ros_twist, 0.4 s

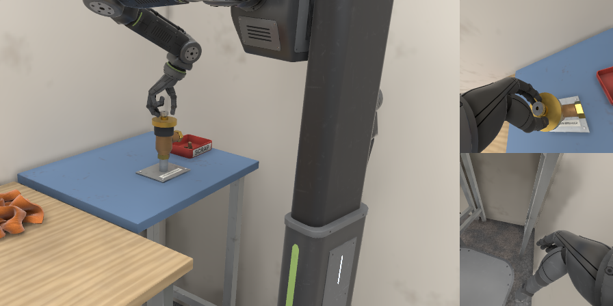R 107 -243 635, -7 36 -93, 98 -15 -13, 81, tips 13 -10 103, 18 89 104, 3 90 105, -11 90 102, -24 88 86. L 432 78 1011, -15 -13 -98, -74 -64 20, 30, tips 13 -18 104, 20 -60 105, 5 -60 105, -8 -34 56, -18 -33 50. Base. Camera -701 929 1402, 67 -66 -34, -69 -72 6

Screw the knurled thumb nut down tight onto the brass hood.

right_twist: {linear: {x: 0.000, y: 0.000, z: 0.000}, angular: {x: 0.00, y: 0.00, z: 0.00}}
right_gripper: {position: 0.081}
right_thumb: {thumb_x: 0.000, thumb_y: 0.000, thumb_z: 0.000}
right_index: {index_x: 0.000, index_y: 0.000, index_z: 0.000}
right_middle: {middle_x: 0.000, middle_y: 0.000, middle_z: 0.000}
right_ring: {ring_x: 0.000, ring_y: 0.000, ring_z: 0.000}
right_little: {little_x: 0.000, little_y: 0.000, little_z: 0.000}
left_twist: {linear: {x: 0.000, y: 0.010, z: 0.002}, angular: {x: 0.06, y: 0.00, z: 1.41}}
left_gripper: {position: 0.030}
left_thumb: {thumb_x: 0.000, thumb_y: 0.000, thumb_z: 0.000}
left_index: {index_x: 0.000, index_y: 0.000, index_z: 0.000}
left_middle: {middle_x: 0.000, middle_y: 0.000, middle_z: 0.000}
left_ring: {ring_x: 0.000, ring_y: 0.000, ring_z: 0.000}
left_little: {little_x: 0.000, little_y: 0.000, little_z: 0.000}
cmd_vel: {linear: {x: 0.000, y: 0.000}, angular: {z: 0.000}}
